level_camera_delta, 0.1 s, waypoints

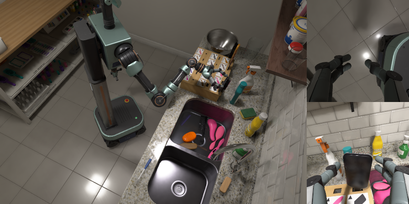R 490 1072 880, 88 23 -42, -45 10 -89, 82, tips 0 -50 145, 12 49 146, -12 48 147. L -332 1807 1487, 1 99 15, 44 13 -89, 32, tips 0 25 145, 12 -24 147, -12 -23 146. Base. Camera 2193, 3 84 55, 100 -4 0

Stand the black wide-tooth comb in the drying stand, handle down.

R460490520500500500499t500500500i500499500m500499500 L500500500501499500501t500500500i500501500m500499500 B500500500
